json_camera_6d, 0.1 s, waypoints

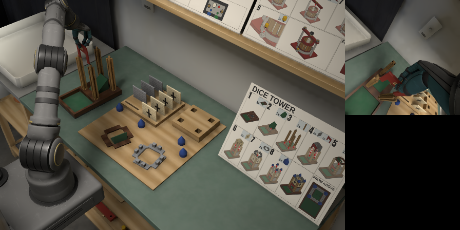R -355 -273 1551, -12 78 61, 71 -37 60, 2, tips 13 31 104, 17 46 103, 4 45 101. Base. Camera 1119, 0 -73 -68
{"arm": {"position": [-0.355, -0.273, 1.551], "rotation": [-0.696, -0.505, 0.511, 0.708, -0.365, 0.604], "gripper": 0.002, "thumb": [0.013, 0.031, 0.104], "index": [0.017, 0.046, 0.103], "middle": [0.004, 0.045, 0.101]}, "base": [0.000, 0.000, 0.000]}

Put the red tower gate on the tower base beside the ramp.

{"arm": {"position": [-0.354, -0.267, 1.556], "rotation": [-0.695, -0.505, 0.512, 0.708, -0.357, 0.609], "gripper": 0.000, "thumb": [0.013, 0.038, 0.102], "index": [0.018, 0.043, 0.102], "middle": [0.004, 0.043, 0.099]}, "base": [0.000, 0.000, 0.000]}
